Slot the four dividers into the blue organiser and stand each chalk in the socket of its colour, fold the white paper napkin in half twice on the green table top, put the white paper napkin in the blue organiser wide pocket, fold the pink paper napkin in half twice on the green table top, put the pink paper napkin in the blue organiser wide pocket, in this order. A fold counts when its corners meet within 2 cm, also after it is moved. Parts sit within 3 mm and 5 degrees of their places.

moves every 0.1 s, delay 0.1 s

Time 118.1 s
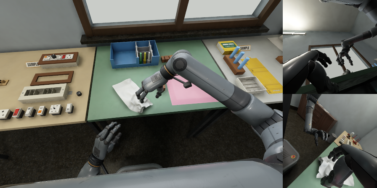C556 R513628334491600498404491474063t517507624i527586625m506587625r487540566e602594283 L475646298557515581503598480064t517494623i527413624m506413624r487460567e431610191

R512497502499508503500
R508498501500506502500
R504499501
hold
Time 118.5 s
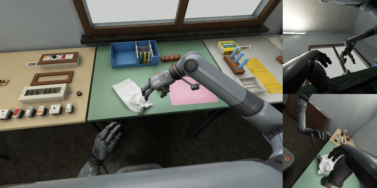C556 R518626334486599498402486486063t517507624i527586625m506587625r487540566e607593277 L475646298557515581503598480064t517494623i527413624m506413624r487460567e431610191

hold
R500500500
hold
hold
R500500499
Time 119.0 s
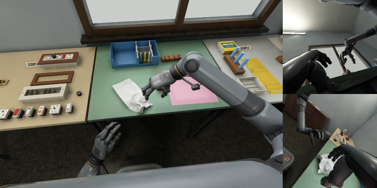C556 R518626335486599498402486486063t517507624i527586625m506587625r487540566e607593277 L475646298557515581503598480064t517494623i527413624m506413624r487460567e431610191

hold
R500499499
hold
hold
R498501500500501501500 L498500500501501500500
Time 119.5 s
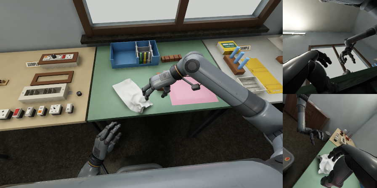C556 R518626334486599498402486486063t517507624i527586625m506587625r487540566e607593277 L475646298557515581503598480064t517494623i527413624m506413624r487460567e431610191

R488502499500503503500 L489498497501504499500
R476504498500506504500 L479497494500508499500
R465505497500509506500 L476497493500509499500
R458506496500511507500 L479497495500508499500
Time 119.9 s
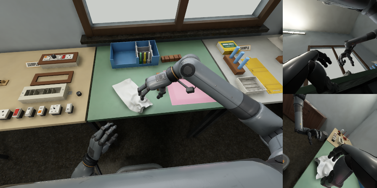C556 R511627334482598499402482492063t517507624i527586625m506587625r487540566e605595276 L470645297563514576503598480064t517494623i527413624m506413624r487460567e426609192

R456506495500512508500 L487499497
R456506495501512509500 L496499499
R458507495501512508500
R463507496501510507500
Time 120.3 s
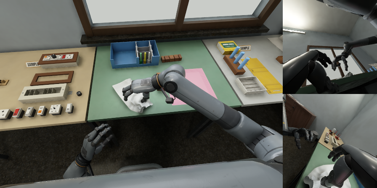C556 R492630332471596504405471509063t517507624i527586625m506587625r487540566e598604275 L466645295567513573502598480064t517494623i527413624m506413624r487460567e420608193

R471511497500508506500
R480516498500506504500
R490517499
R496515499501501501500
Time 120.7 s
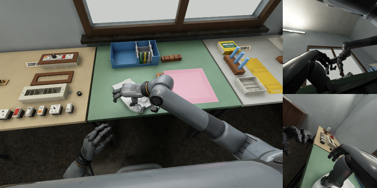C556 R481636331465594507408465519063t517507624i527586625m506587625r487540566e589611271 L466645295567513573502598480064t517494623i527413624m506413624r487460567e420608193

R500511500
R500508500
R500505500
R500504500
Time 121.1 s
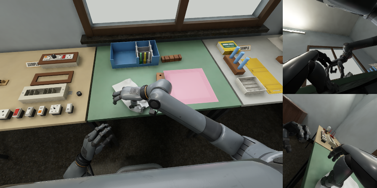C556 R480640331465593508409464519063t517507624i527586625m506587625r487540566e588612269 L466645295567513573502598480064t517494623i527413624m506413624r487460567e420608193

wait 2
Rt500499500
hold
R496504499500503500500t500498500
R489503497500508500500
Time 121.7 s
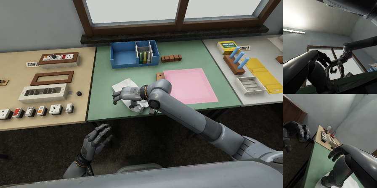C556 R481640331465593508409464519062t517508623i527586625m506587625r487540566e588612269 L466645295567513573502598480064t517494623i527413624m506413624r487460567e420608193

R482503494499512501500
R479504493499514501500
R479504493500514501500
R480504493500514500500
